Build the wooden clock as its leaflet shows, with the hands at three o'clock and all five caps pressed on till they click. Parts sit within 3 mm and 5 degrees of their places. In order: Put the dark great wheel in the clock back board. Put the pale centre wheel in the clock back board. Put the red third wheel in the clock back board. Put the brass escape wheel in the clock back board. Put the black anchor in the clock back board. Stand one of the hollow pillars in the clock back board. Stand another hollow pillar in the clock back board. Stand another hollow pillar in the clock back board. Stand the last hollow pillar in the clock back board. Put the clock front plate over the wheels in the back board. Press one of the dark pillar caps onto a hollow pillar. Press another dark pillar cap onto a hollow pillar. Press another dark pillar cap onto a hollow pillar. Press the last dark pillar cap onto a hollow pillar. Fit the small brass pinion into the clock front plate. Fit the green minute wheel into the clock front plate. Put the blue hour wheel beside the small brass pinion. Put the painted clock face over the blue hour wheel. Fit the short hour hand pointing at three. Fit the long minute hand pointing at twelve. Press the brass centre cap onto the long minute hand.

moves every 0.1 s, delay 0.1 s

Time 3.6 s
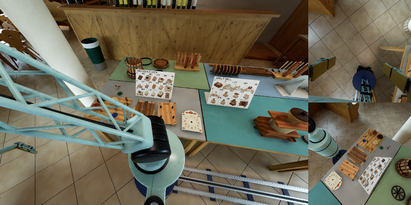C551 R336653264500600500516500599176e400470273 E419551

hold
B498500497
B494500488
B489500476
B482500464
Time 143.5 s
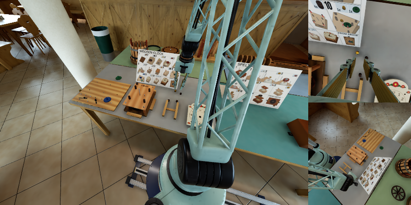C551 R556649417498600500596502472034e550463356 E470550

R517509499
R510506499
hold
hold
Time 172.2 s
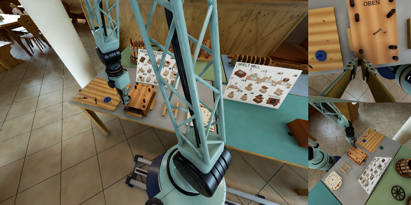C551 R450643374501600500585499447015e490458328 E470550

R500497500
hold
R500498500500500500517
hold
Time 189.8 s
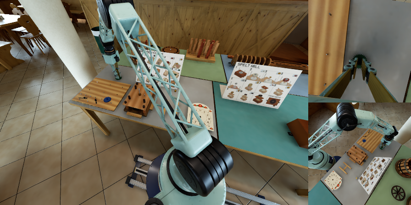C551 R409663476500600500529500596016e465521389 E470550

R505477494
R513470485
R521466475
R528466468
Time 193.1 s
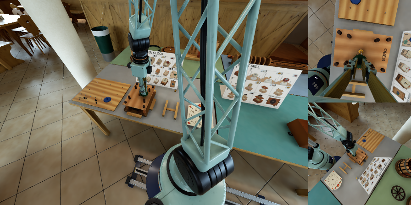C551 R484635391500600500529500596016e512452331 E470550

R501506501
R501505501
R500505500
R500505500
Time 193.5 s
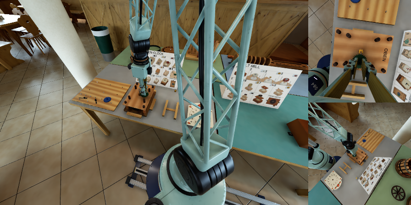C551 R484637391500600500529500596016e512453333 E470550

R500507500
R500508500
R500509500
R500508500
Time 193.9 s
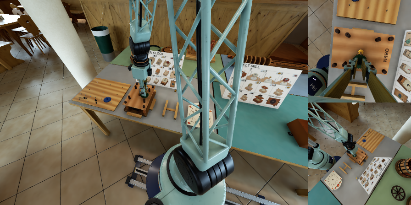C551 R484640391500600500529500596016e510455335 E470550

R500505499
hold
hold
R500502500500500500518
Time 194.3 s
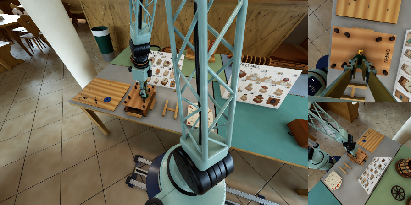C551 R484642391500600501529499596016e510455337 E470550

hold
hold
hold
R500499500
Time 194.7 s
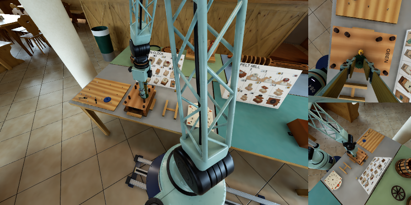C551 R484642391500600501529499596034e510455337 E470550

R500492500
R500482500
R498470500
R493463500
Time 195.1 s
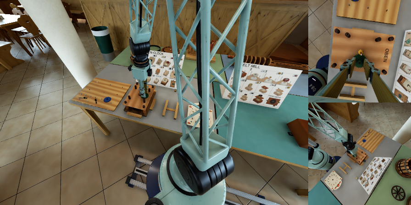C551 R484640391500600501529499596034e511454334 E470550

R482460501
R470464503
R456477504
R447489505
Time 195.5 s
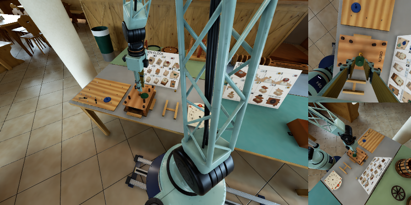C551 R479625391500600502529499596034e513449322 E470550

R443501505
R443508505499500501500
R443515505
R444519505
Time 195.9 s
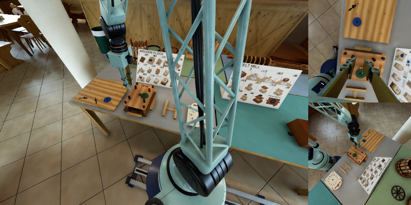C551 R455621394501600501529499596034e502453325 E470550

R445522504
R446524504
R447525504
R448526505
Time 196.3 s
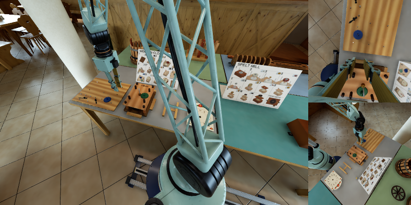C551 R432630395502600500529499596034e486461333 E470550

R450527505
R454527504
R462524503
R470520502
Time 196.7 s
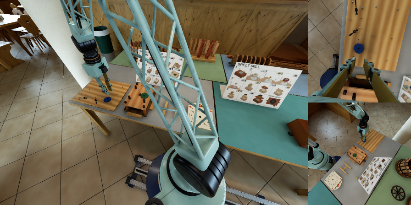C551 R412640397502600500529500596034e470472339 E470550

R480515502
R487511502
R493506501
R497502500
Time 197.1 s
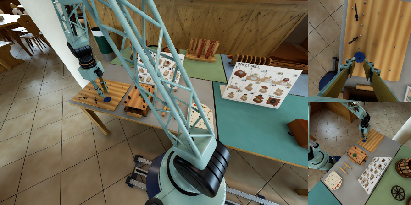C551 R403647398501600500529500596034e463478342 E470550

hold
hold
R500509500500500500496
R501519500
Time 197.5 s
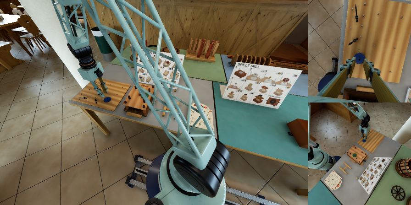C551 R402647398500600500529500596034e463478342 E470550

R500527500
R501526499
R500522499
R500515499
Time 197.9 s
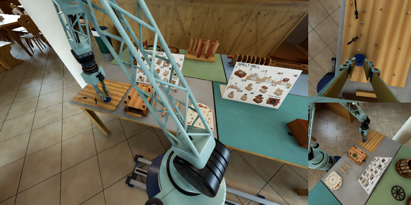C551 R402656398500600500529500596034e459483346 E470550

R500507500
hold
hold
hold
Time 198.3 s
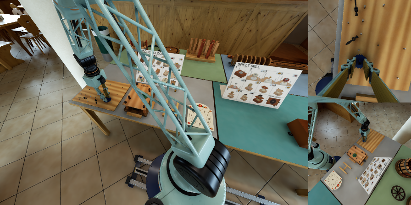C551 R402661398500600500529500596030e457485347 E470550

hold
hold
R500500500500500500477
hold
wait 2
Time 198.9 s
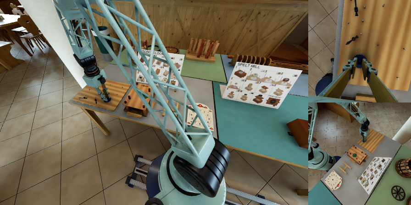C551 R402660398500600500529500596014e457485347 E470550

hold
hold
R500495500
R500488500
R503476500
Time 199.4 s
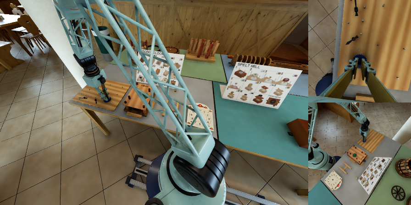C551 R402660398500600500529500596012e457484347 E470550

R508467499
R518459499
R528458498
R538460498
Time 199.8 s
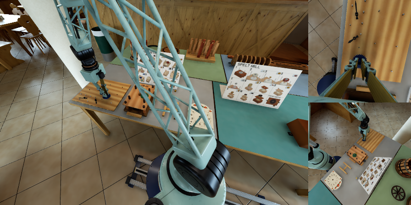C551 R406647398499600501529499596012e465476342 E470550

R544465498
R547470497
R549474497
R552477497
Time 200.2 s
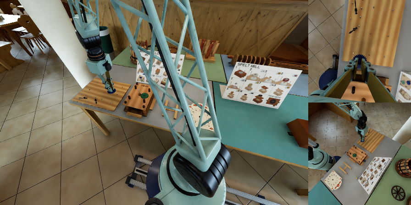C551 R423632397498600501529499596012e481464334 E470550

R553480498
R554483498
R555486497499500498500
R554490497
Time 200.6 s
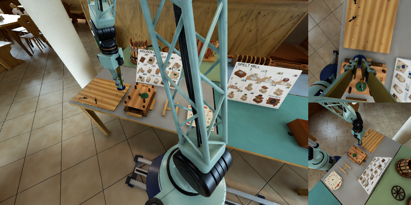C551 R444623395498600501529500596012e497455328 E470550

R552494497
R546498498
R538502498
R528505498
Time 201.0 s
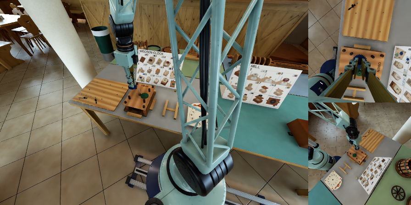C551 R466620394497600501529500596012e509450324 E470550

R518507499
R510506500
hold
hold
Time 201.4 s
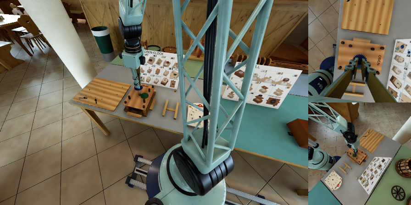C551 R474622394499600500529500596012e512450324 E470550

hold
R500500500
R500502500
R500504500
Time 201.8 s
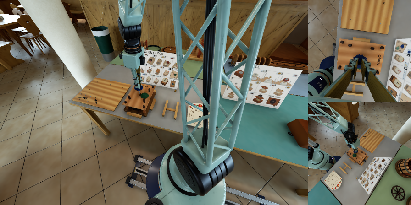C551 R474622394500600500529500596012e512450324 E470550

R500506500
R500506500
R500506500
R500506500
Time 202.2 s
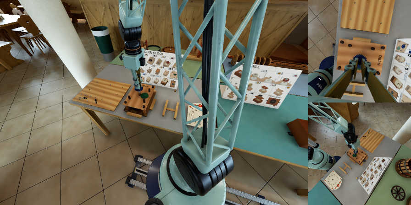C551 R474624394500600500529500596012e511450326 E470550

R500508500
R500513500
R500519500
R500522500
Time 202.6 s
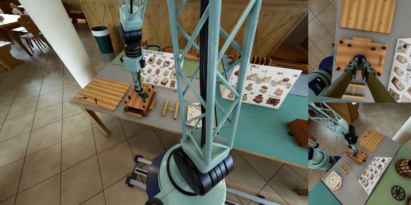C551 R474628394500600500529500596012e510452328 E470550

R500519500
R500514500
R501511500
R500508500
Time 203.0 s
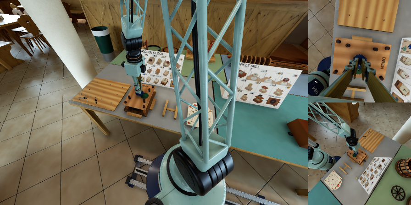C551 R474636394500600500529500596012e507455334 E470550

R500505500
hold
hold
R500502500500500500540
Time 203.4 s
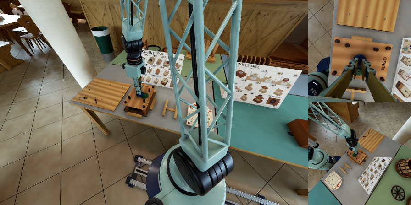C551 R474638394500600500529500596012e506456335 E470550

R500502500500500500540
R500502500500500500540
R500502500500500500540
R500500500500500500540
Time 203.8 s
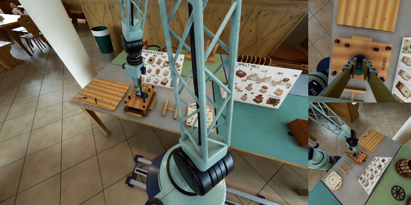C551 R474639394500600500529500596030e506456336 E470550

R500499500500500500540
R500500500500500500540
R500500500500500500540
R500500500500500500540
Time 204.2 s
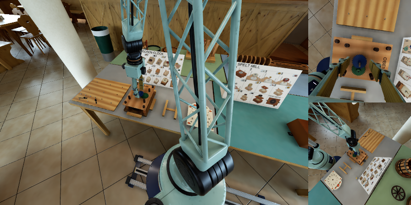C551 R474639394500600500529500596087e506456336 E470550

R500500500500500500540
R500500500500500500540
R500500500500500500540
R500500500500500500538
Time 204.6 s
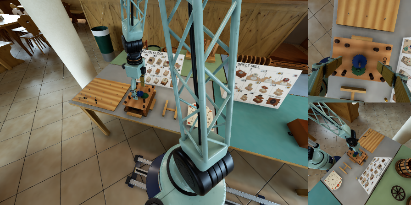C551 R474639394500600500529500596145e506456336 E470550

hold
hold
hold
R500495500
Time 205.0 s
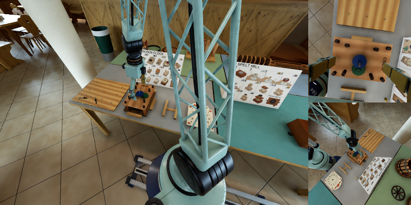C551 R474639394500600500529500596176e506456336 E470550

R500487500
R500479499
R500475500
R503475500
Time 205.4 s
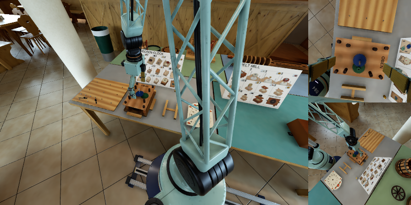C551 R474632394499600501529500596176e508454332 E470550

R507476500
R516483497500504500500
R529492495500509500500
R542502493499513500500
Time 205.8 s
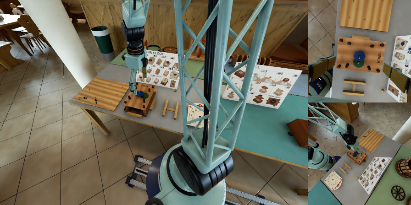C551 R479624393499600501533499595176e513450325 E470550

R550507493499516500500
R553510492500518499500
R553511491500519498500
R553512491500519498500
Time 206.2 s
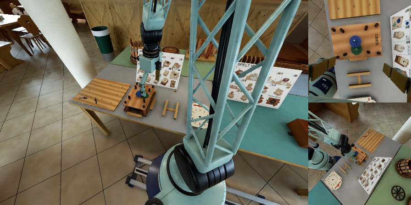C551 R500627390497600501554501584176e523447323 E470550

R553513491500519498500
R553514491500519497500
R553515492499519497500
R553515491499519497500
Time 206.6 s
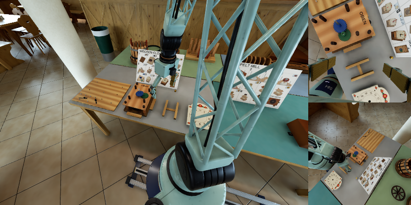C551 R522632386497600501575502566176e532447324 E470550

R553515491500519497500
R552516491500519497500
R552517492499519497500
R552518492499519497500
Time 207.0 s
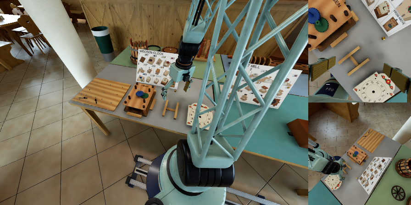C551 R543639383497600501590503543176e543448328 E470550

R552517491500519496500
R552517491499518496500
R552518491499518497500
R551519492499518497500
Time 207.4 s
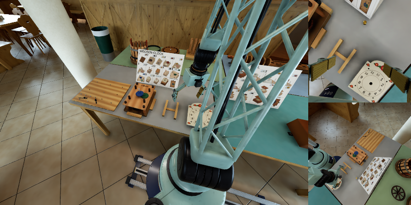C551 R565646379497600501599503517176e555451334 E470550

R548519492499518497500
R542517493499514496500
R535515494499509496500
R525511495500505497500
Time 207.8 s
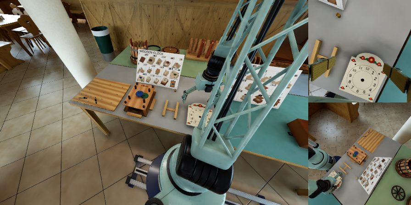C551 R584653376497600501600503494176e570456340 E470550

R517509497
R510505498
hold
hold
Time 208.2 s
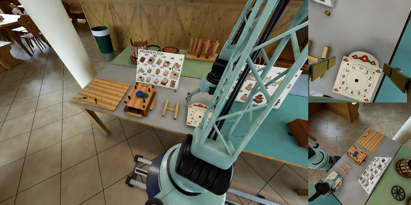C551 R590656375498600501600502491176e576459342 E470550

hold
hold
R501507500499499499500
R501515500
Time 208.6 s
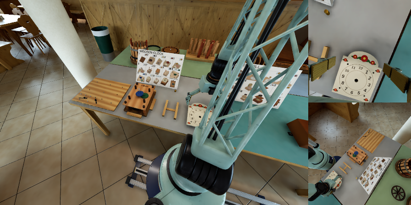C551 R590656375499600501600501491176e576459343 E470550

R501521501500500499500
R501521500
R501517500500500499500
R501511500
